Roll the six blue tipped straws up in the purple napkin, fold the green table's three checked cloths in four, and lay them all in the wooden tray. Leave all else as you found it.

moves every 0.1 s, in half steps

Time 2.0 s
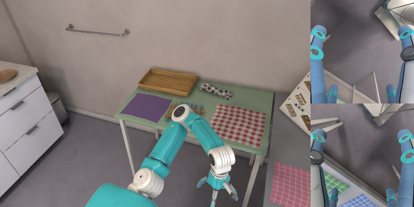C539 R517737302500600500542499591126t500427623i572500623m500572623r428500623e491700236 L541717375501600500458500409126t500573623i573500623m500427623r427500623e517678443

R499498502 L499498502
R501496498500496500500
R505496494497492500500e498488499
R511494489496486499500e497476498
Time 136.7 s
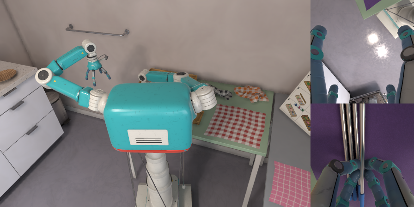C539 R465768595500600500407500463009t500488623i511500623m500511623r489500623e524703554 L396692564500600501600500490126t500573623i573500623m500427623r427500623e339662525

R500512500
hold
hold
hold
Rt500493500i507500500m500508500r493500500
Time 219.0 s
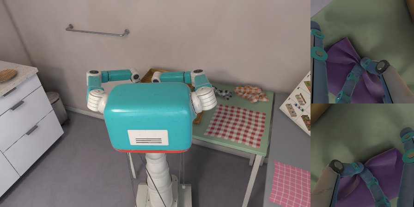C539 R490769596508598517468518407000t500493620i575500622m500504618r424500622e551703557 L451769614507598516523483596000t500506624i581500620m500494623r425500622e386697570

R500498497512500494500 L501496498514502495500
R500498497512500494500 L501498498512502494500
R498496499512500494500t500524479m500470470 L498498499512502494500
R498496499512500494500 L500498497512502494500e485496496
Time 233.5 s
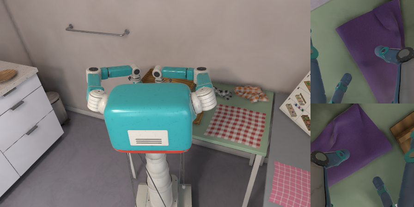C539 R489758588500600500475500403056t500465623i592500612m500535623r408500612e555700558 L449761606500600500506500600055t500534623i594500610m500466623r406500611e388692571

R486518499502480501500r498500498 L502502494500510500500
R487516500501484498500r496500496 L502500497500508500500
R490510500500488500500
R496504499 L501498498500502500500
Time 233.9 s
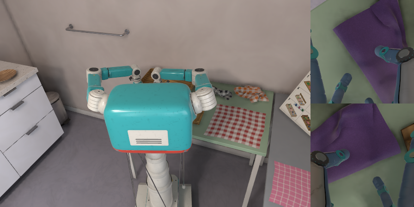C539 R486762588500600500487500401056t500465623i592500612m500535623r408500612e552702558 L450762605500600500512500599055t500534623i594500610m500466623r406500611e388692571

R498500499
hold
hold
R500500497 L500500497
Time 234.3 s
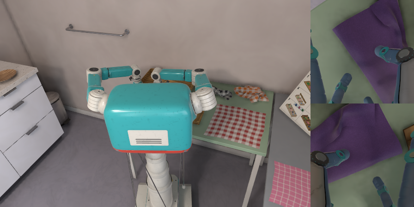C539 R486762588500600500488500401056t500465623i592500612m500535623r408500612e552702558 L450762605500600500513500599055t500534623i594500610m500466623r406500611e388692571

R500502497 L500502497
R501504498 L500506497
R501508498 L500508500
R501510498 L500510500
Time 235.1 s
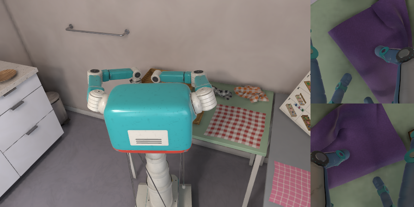C539 R486767588500600500488500401056t500465623i592500612m500535623r408500612e551705557 L450768605500600500513500599055t500534623i594500610m500466623r406500611e389695571

R501510498 L500512500501500498500
R500510497 L501510498
R500510497 L500510497
R498506499 L500508497
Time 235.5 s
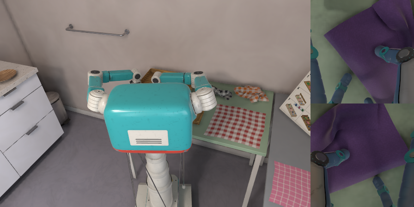C539 R486770588500600500488500401056t500465623i592500612m500535623r408500612e551706557 L450771605500600500513500599055t500534623i594500610m500466623r406500611e389697571

R498502499 L501504498
R500500497
hold
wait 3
R500498500 L498498499
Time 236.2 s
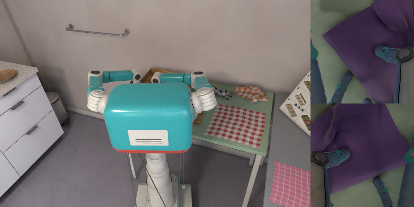C539 R486770588500600500488500401056t500465623i592500612m500535623r408500612e551707557 L450771605500600500513500599055t500534623i594500610m500466623r406500611e389698571

hold
R500500497 L500500497
L501500498
R501500498 L501500498
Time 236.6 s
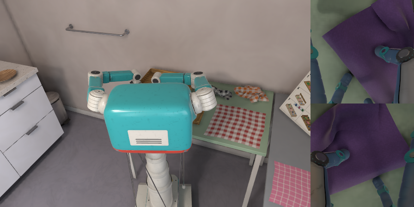C539 R486771588500600500488500401055t500465623i592500612m500534623r408500612e551707557 L450772605500600500513500599055t500534623i594500610m500466623r406500611e389698571

hold
hold
Rt500506500m500494500 Lt500494500i502500498m500506500
Rt500512500m500488500 L500498500t500489500m500511500
R502500501t500512500 Lt500489500m500511500
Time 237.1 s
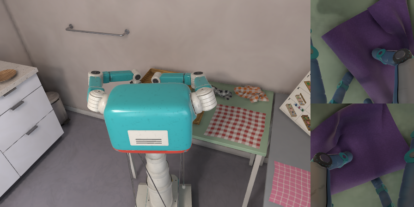C539 R486771588500600500488500401041t500473623i592500612m500528623r408500612e551707557 L450772605500600500513500599041t500527623i594500611m500472623r406500611e389698571

Rt500512500m500488500 Lt500489500m500512500
R500498500t500512500m500488500 Lt500489500m500512500
Rt500508500m500490500 L500500500t500490500m500512500
Rt500506497i503500497m500491496r496500497 L500500500t500496498i502500498m500508497r498500498
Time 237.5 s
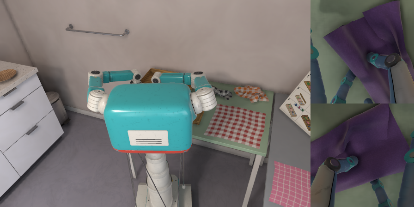C539 R486770589500600500488500401025t500482624i592500612m500521625r408500612e551707557 L450771605500600500513500599025t500518624i594500611m500479625r406500611e389698571

Rt500512494i501500499m500482492r499500499 Lt500489495i499500500m500518492r501500500
Rt500512494i499500501m500482491r502500501 L500500500t500485493i497500503m500522488r503500502
Rt500512495i498500502r504500503 Lt500487494i495500504r504500503
Ri497500502m500489494r505500504 Lt500489495i496500503m500516492r504500503
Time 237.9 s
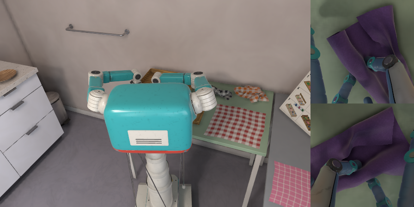C539 R486771589500600500488500401007t500489621i590500614m500510620r409500613e551707557 L450771606501600500513500599009t500511621i590500614m500489621r412500615e389698571

Rt500508496i497500502m500489495r505500504 Li496500503m500513493
Rt500510495i497500502m500488494r506500504 Lm500511494
R500500497t500509495i495500503m500489494r505500504 L497500498
Rt500505497i494500504m500494497r505500503
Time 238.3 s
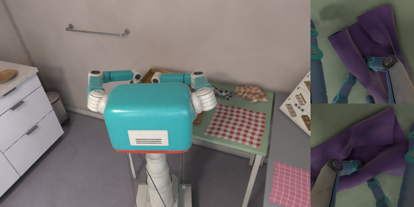C539 R486771589500600500488500401006t500489622i585500617m500509620r415500618e551707557 L450771606501600500513500599009t500511621i586500617m500489621r415500618e389698571

R501500498t500505498i495500503m500496498r504500503 L498500499m500513494
R501500498i496500502m500495498r502500501 Lm500512494
Rt500507497m500493497 L498500499m500514493
Rt500508496i497500501m500491496r498500499 Lt500490495i499500500m500515492r499500500
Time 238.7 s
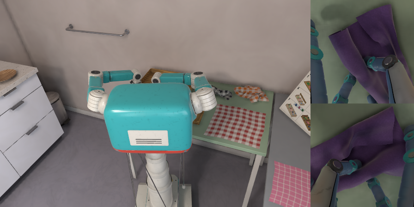C539 R486771589500600500488500401007t500489622i580500620m500509621r420500621e551707557 L450771605501600500513500599008t500511621i586500617m500489621r415500618e389698571

Rt500510495i497500501m500489494 L497500500i499500501
R502500501t500511494i496500502m500487492 L499500502i499500501
Rt500512494m500486492 L499500502i497500502r501500501
R502500501 L499498502t500491495i499500501m500514492r503500502
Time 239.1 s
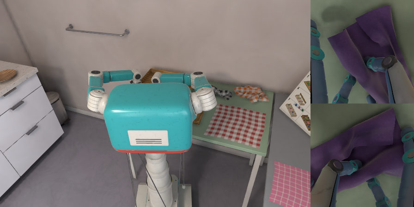C539 R486771589500600500488500401006t500490622i576500622m500509620r416500619e551707557 L450771606500600500513500599008t500510621i583500619m500489621r415500618e389698571

R502500501 L500498503t500490495m500516491r502500501
Rt500511494m500486492 Lt500491495r500500499
R503498500t500510494m500487493 L500500500r501500500
Rt500509495m500488494 Lt500490494r503500502
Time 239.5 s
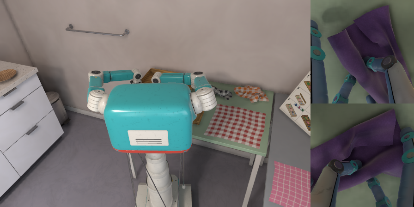C539 R486771589500600500488500401006t500490622i576500622m500509621r416500618e551707557 L451771606500600500513500599007t500510621i583500619m500489621r418500618e390698571

R501500498t500509495m500489494 Lr506500503
R501500498t500508496m500490495 L498498499r504500502
Rt500507496m500491495
Rm500492496 Lr502500501
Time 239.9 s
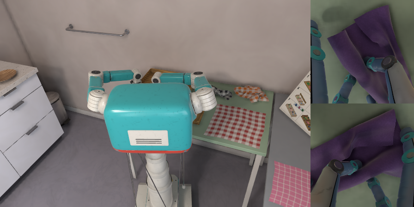C539 R486771589500600500488500401006t500490622i576500622m500509621r416500618e551707557 L451771606500600500513500599007t500510621i583500619m500489621r422500621e390698571

Rt500506497
Rm500493496
hold
Lr501500500
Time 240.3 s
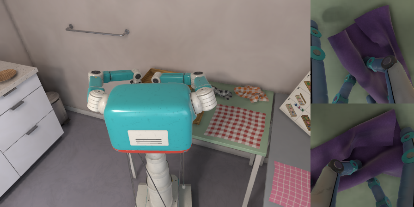C539 R486771589500600500488500401007t500490622i576500622m500510621r416500618e551707557 L451771606500600500513500599007t500510621i583500619m500489621r424500622e390698571

Rm500492496
R501498498t500507496m500491495
Rt500508496
L498500499
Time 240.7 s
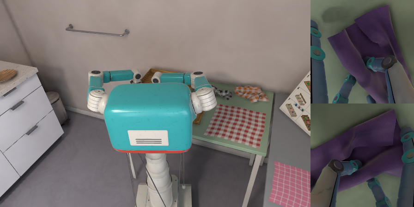C539 R486771589500600500488500401007t500490622i576500622m500510621r416500618e551707557 L450771606500600500513500599007t500510621i583500619m500489621r425500622e390698571

Rm500490495
hold
hold
Rm500491495
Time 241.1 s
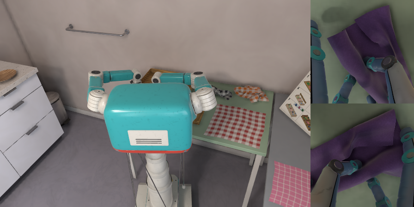C539 R486771589500600500488500401006t500490622i576500622m500510621r416500618e551707557 L450771606500600500513500599007t500510621i583500619m500489621r424500622e390698571

Rt500507496m500492496
hold
hold
Rt500506497
hold
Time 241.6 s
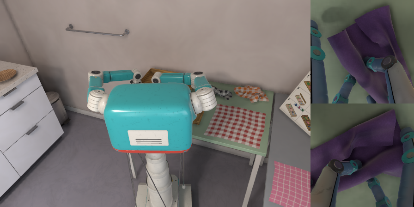C539 R486771589500600500488500401007t500490622i576500622m500510621r416500618e551707557 L450771606500600500513500599007t500510621i583500619m500489621r424500622e389698571

hold
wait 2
Rm500493497
hold
hold
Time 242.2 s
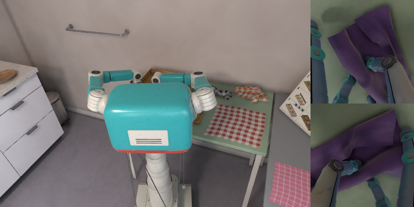C539 R486771589500600500488500401007t500490622i576500622m500510621r416500618e551707557 L450771606500600500513500599007t500510621i583500619m500489621r424500622e389698571

hold
Rm500494497
Rt500505497
Rt500505498i501500499m500495498r498500499
